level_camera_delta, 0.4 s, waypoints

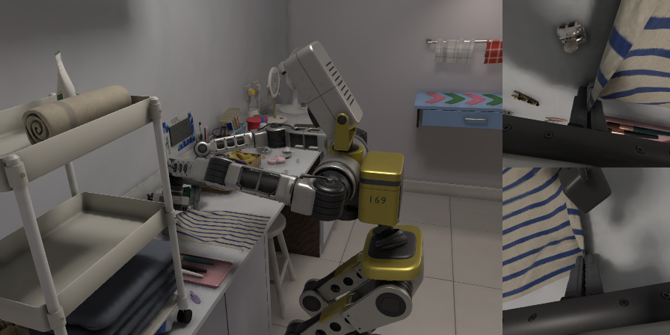R -250 711 1425, -18 88 -45, -93 0 37, 2. L -320 713 1250, -18 88 -44, 93 0 -37, 2. Base. Camera 1492, -2 37 93, 100 6 0

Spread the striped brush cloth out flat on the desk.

R504501512500500500498 L504501510500500500498 B500500500
